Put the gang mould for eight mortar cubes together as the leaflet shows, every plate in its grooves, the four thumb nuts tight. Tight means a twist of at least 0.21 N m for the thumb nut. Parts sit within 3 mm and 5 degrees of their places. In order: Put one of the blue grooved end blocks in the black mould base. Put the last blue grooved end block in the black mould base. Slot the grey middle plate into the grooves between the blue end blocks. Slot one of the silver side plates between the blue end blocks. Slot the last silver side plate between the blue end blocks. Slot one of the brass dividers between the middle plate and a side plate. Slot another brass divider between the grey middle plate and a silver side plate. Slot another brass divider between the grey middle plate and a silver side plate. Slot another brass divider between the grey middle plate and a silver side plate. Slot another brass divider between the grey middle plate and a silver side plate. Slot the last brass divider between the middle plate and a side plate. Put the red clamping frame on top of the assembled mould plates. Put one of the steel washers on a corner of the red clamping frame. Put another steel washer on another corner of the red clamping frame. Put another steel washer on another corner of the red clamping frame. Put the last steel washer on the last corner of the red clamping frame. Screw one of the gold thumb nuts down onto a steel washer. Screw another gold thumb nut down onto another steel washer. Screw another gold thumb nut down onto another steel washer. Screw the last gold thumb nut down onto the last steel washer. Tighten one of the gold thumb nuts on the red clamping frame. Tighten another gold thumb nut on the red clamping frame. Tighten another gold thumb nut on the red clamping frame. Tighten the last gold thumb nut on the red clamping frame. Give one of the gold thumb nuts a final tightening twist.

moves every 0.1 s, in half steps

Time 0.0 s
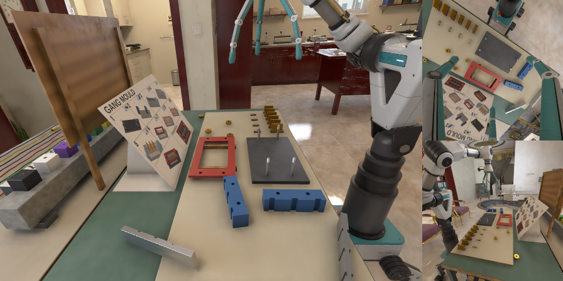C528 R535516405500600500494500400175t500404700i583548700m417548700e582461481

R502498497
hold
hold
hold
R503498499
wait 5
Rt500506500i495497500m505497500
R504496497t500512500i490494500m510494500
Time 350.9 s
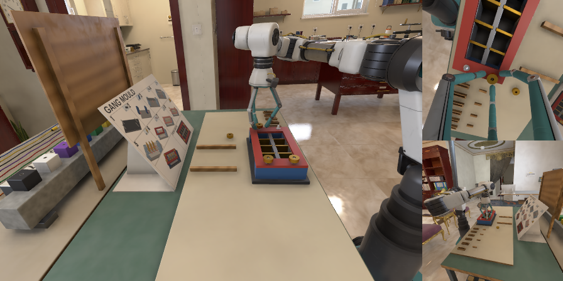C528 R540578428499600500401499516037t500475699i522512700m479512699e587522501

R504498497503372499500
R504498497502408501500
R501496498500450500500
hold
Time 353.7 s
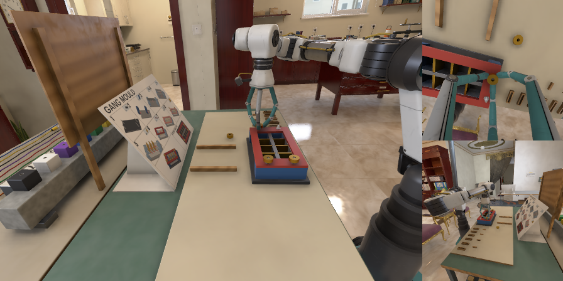C528 R540579428500600500544500590021t500483698i515508698m486509698e587521501

R501496498499636502500
R501496498500636500500e505498503
R501496498500636500500
R501496498500638500500
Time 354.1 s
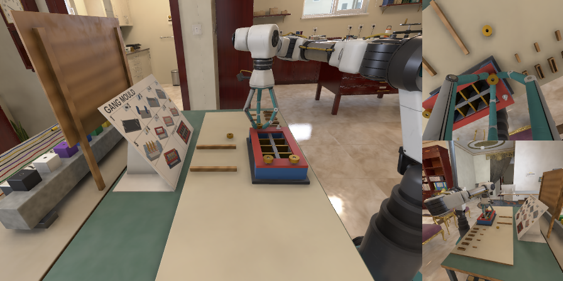C528 R540579428500600500595500532021t500484698i515508699m486509698e587521501

R501496498499638502500
R503496499499636502500
R503496499499636502500e510498506
R503496499500636500500
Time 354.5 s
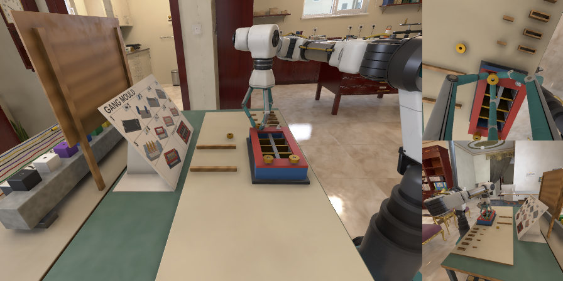C528 R540579428499600500589501455021t500484698i515508699m486509698e588521502

R503496499500636500500
R504496497500636500500
R504496497500636500500e505498503
R504496497499638502500
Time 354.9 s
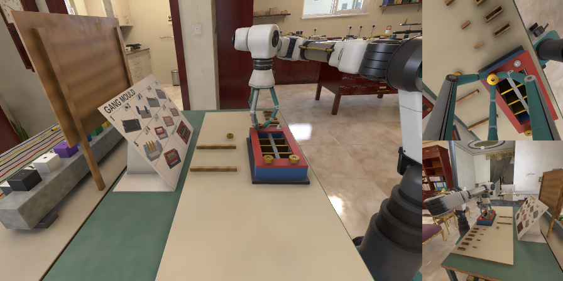C528 R540579428500600501531501405021t500483698i515508698m486509698e587521501

R504496497497638501500
R504496497497630501500
R502496497498592499500
R502496497500550500500
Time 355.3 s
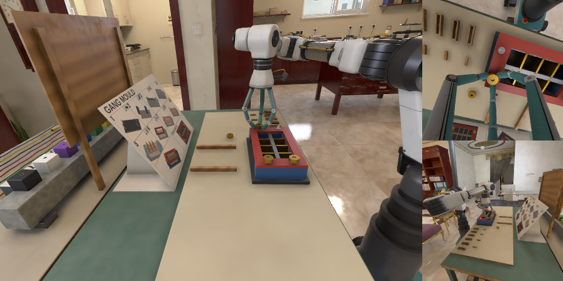C528 R540579428499600500465500406021t500483698i515508698m486509698e588521502

hold
hold
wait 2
Rt500509498i487493496m512493496
R504494497500492500500t500501500i500500501m500500501
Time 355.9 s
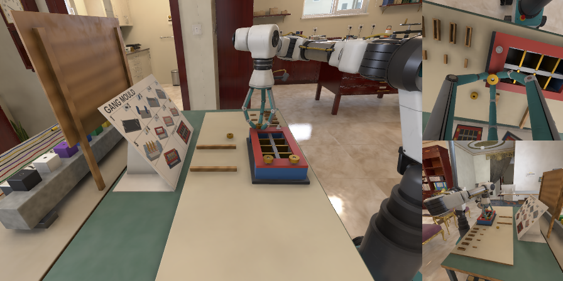C528 R540579428499600500461500408022t500482699i515508699m485509699e588521502

R504494497500456500500t500499500i501500500m499500500
R504494497500414500500t500499499i501501499m499501499e506496501
R502496497503384499500t500499499i502501499m499501499
R501496498502370501500t500498500i502501500m499501500
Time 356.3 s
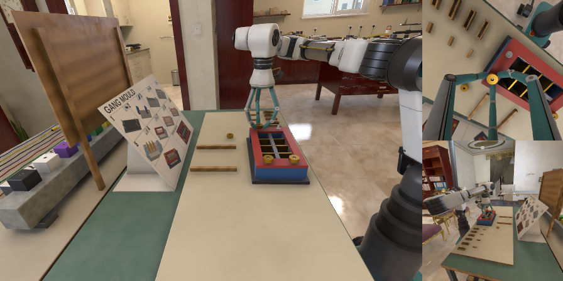C528 R540579428499600500508500400027t500480698i518510699m483510698e588520501

R501498498502366501500t500497500i503501500m498501500
R503498499500364500500t500497500i502501500m498501500
R503498499502364501500i502501500m497501500
R503498499502366501500t500499501i502501501e506498501
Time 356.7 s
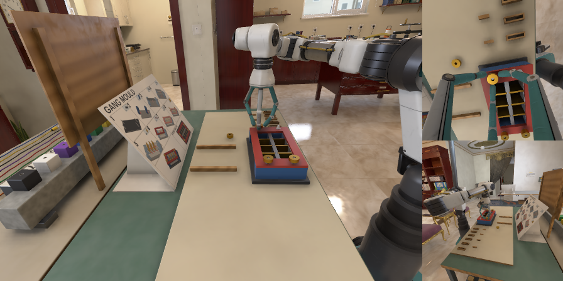C528 R540579428499600500576500435033t500477698i520511699m481511699e588521501

R502498497502366501500t500499501i501501501m498501501
R502496497502366501500t500499501i501501501
R502498497501364498500
R503498499503364499500i500501500m499500500
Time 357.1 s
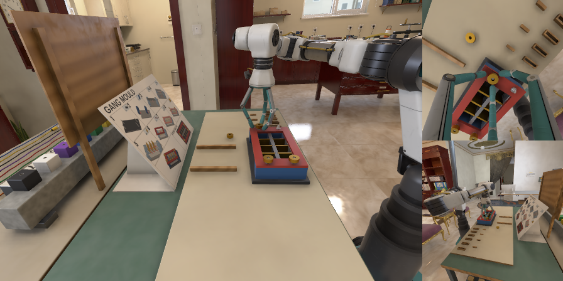C528 R540579428500600500600500508037t500476699i521512700m479512700e587521501

R503498499500364500500
R503498499500366500500e510500506
R503496499500366500500
R501498498502366501500
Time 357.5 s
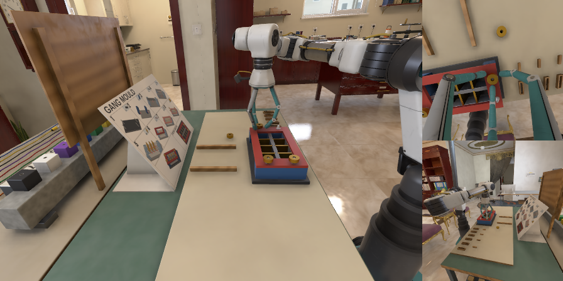C528 R540579428500600500565500576037t500476700i521513700m478512700e587521501

R502498497502364501500
R502498497502364501500
R502496497500364500500
R501496498500366500500e506498501
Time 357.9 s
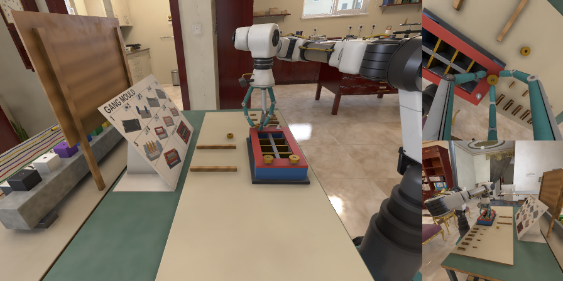C528 R540579428499600500491500600037t500476700i521513700m478512700e587522501

R503498499501366498500
R503498499502366501500
R504498497502364501500
R502498497500364500500
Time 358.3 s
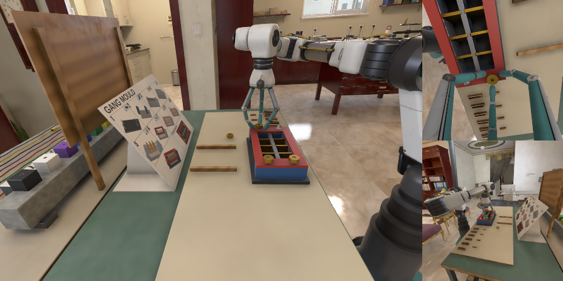C528 R540579428499600500424499564037t500476700i521513700m478512700e587522501

R501496498501364498500
R501498498501366498500e505496503
R503498499502366501500
R504498497502372501500
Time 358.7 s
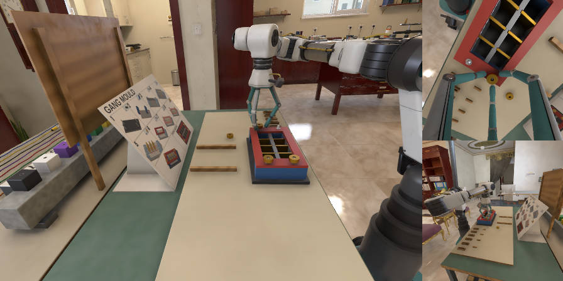C528 R540579428499600500400499492037t500476700i521513700m478512700e587522501

R504496497500408500500
R501498498500450500500
R501498498
hold
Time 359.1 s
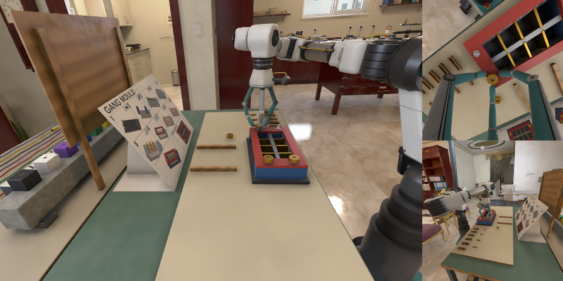C528 R540579428499600500408499462037t500476700i521513700m478512700e587522501

hold
hold
Rt500506500i495497500m505497500
R501498498500508500500t500511500i490494500m510495500
R501498498500544500500t500503499i495497499m504498499
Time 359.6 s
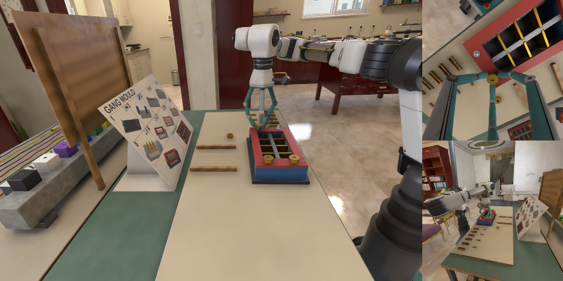C528 R540579428499600500407499464024t500481700i516509700m484509700e587522501

R501498498500586500500t500508497i489493496m511494496
R502498497500618500500t500516494i480489491m519488492
R502498497500630500500t500514495i483492493m515490494
R502496497500634500500e505496503
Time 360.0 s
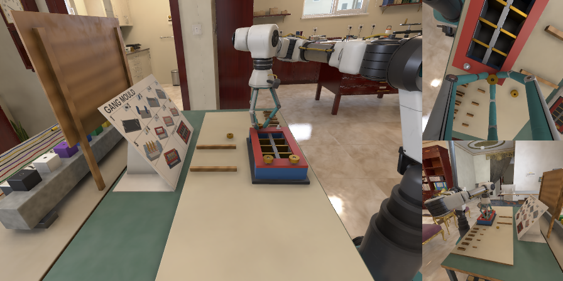C528 R540579428500600500404500528022t500482698i515507699m485509699e587522501

R501496498499636502500t500513496
R501496498499636502500
R501496498499636502500t500514496i482492494m516489494
R501496498500636500500t500513496i484493494m514490494
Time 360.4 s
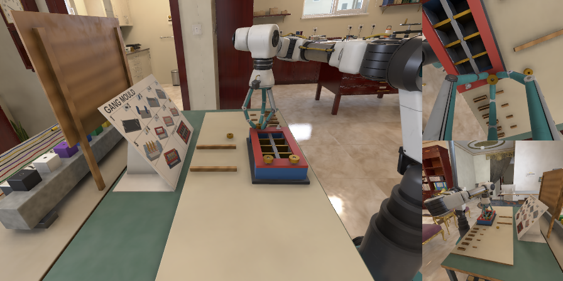C528 R540579428499600500452500588022t500482698i515507699m485509699e587522501

R501496498500636500500
R502496497499634502500e509496505
R504496497499634502500
R504496497499634502500
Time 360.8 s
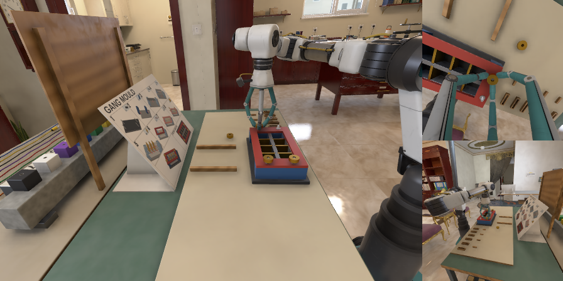C528 R540579428499600500528500596022t500483698i514508699m485509699e587521501

R503496499500636500500
R501496498500636500500
R502496497500636500500
R502496497499636502500i484493494m515489494e509496505
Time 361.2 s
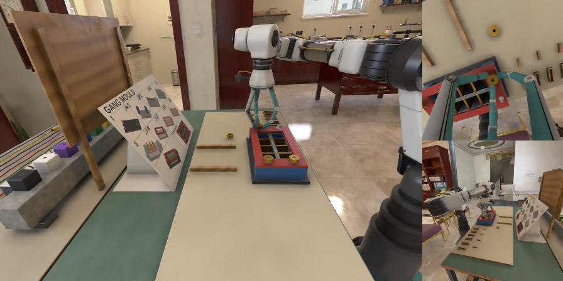C528 R540579428500600500588500548022t500483698i515508699m485509699e587522501

R504496497499636502500
R504496497499636502500
R502496497500636500500
R501496498500634500500
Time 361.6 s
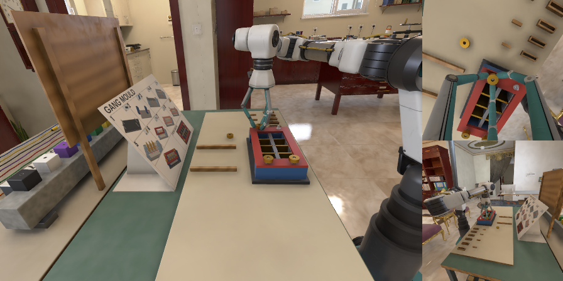C528 R540579428500600500596501471022t500483698i515509699m485508698e587521501

R502496497500634500500
R502496497499636502500e509496505
R502496497499636502500
R501496498499636502500
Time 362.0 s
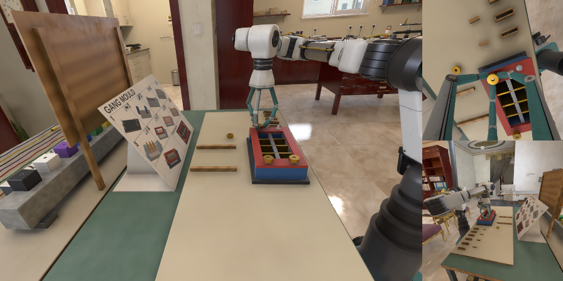C528 R540579428499600500547501412022t500483698i515509699m485508698e587521501

R501496498498636499500i481491493m515489494
R501496498498636499500t500515495i479489491m517487492
R502496497500628500500t500517494i476488490m520486491
R502496497500592500500t500518494i475488489m521485490
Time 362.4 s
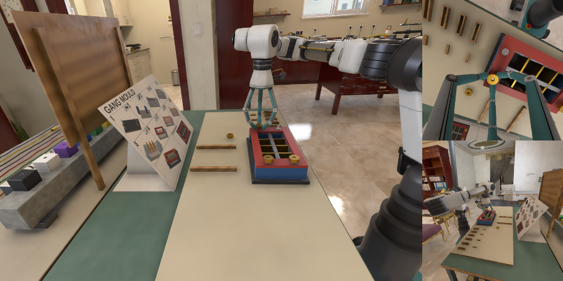C528 R540579428500600500481500402021t500483698i515508699m486508698e587521501

Re509494505
Rt500512497i484491494m514491495
Rt500514496i482489493m517491494
Rt500515495i481488492m519490493
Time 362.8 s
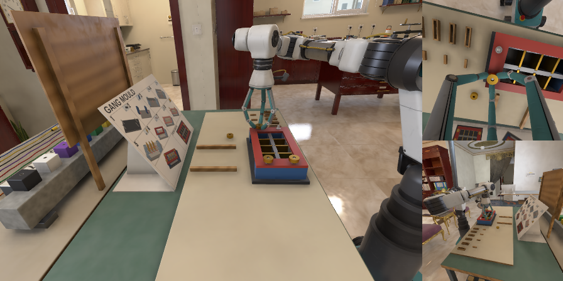C528 R540579428500600500461500408022t500482699i514509699m485507698e588520501

hold
Rt500508498i490494497m510495497
R501494498t500500501i499500500m499500500
R501494498502476501500t500499500i501501500m499500500
R503494499502432501500t500499500m498501500
R504496497500390500500t500498499i501501499
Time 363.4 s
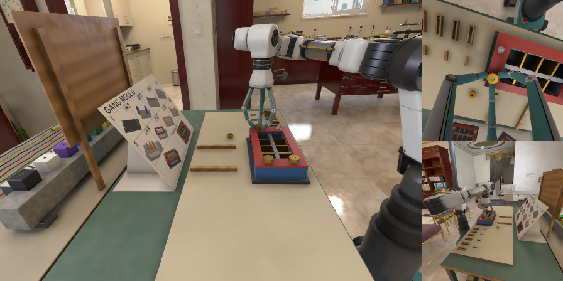C528 R540579428499600500473500404026t500481699i516510699m483507699e587520501

R504498497500368500500t500497500i502501500m498502500
R503498499500360500500i503501500m498502500
R501498498502358501500
R501498498502356501500t500498500i503501500m498502500e507498504
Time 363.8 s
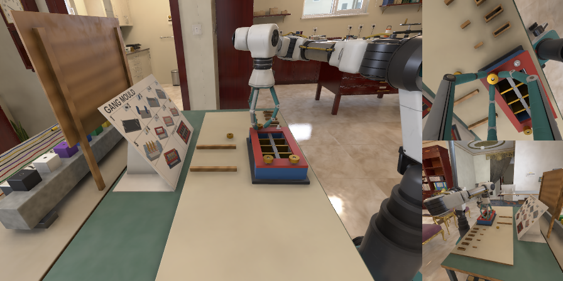C528 R540579428500600500549500413031t500478699i519512699m481509699e588521502

R502498497502356501500m498502500
R504496497502358501500t500498500m498502500
R504496497502358501500
R503498499503358499500i501500501
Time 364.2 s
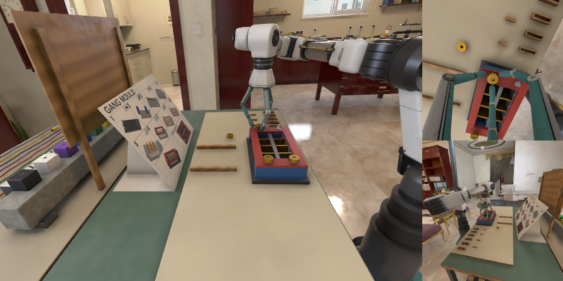C528 R540579428499600500597501478036t500476699i521512699m478512699e588521501

R501498498503356499500
R501498498501356498500
R502498497500356500500m500501501e509500505
R504498497500358500500
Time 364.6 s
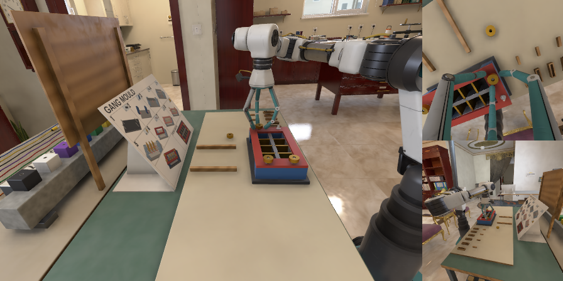C528 R540579428500600500587500549037t500475699i522512700m478512699e587522501

R504498497500358500500
R503496499500358500500
R501496498500358500500
R501496498502358501500e507500504
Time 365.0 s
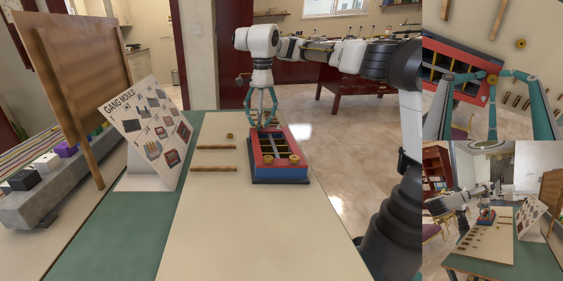C528 R540579428500600500513500599037t500475699i522512700m478513700e587522501

R504498497502356501500
R504498497502356501500
R503498499500356500500
R501498498501358498500
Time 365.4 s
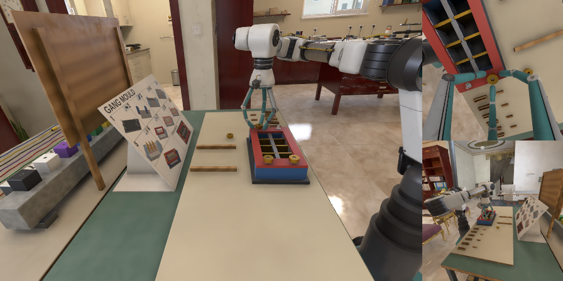C528 R540579428499600500435499576037t500475699i522512700m478513700e587522501

R501498498501358498500e505498503
R502498497502358501500
R501498498502356501500
R503496499502382501500
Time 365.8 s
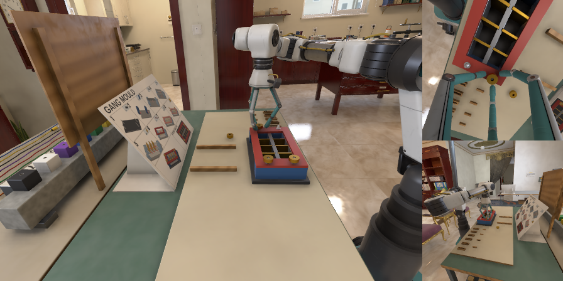C528 R540579428499600500401499514037t500475699i522512700m478513700e587522501

R503498499500426500500
hold
R504498497500490500500
hold
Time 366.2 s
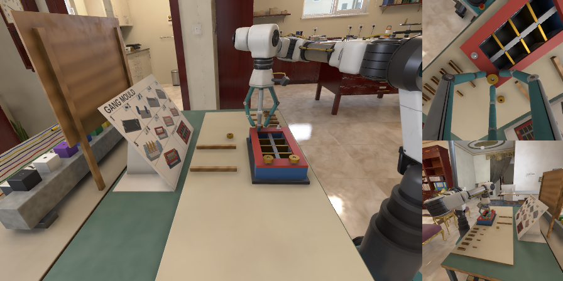C528 R540579428499600500404499472037t500475699i522512700m478513700e588522502

hold
R501498498t500501501i497498500m503498500
R501498498t500507501i492496500m508495500
Rt500511501i490495500m510494500
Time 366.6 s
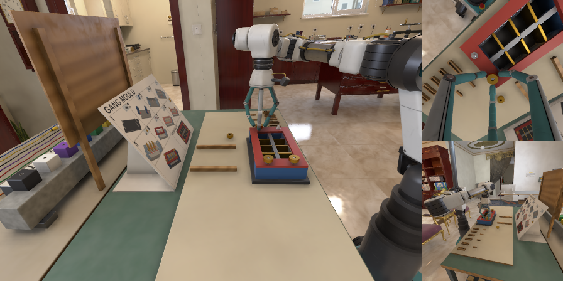C528 R540579428499600500404499472031t500478700i518510700m481511700e587522501

R502498497500508500500t500506498i492496497m508496497
R502498497500546500500t500518492i477486489m523487489
R502500497500590500500t500532485i460477478m539477478
R501498498500624500500t500540481i451473470m548472470
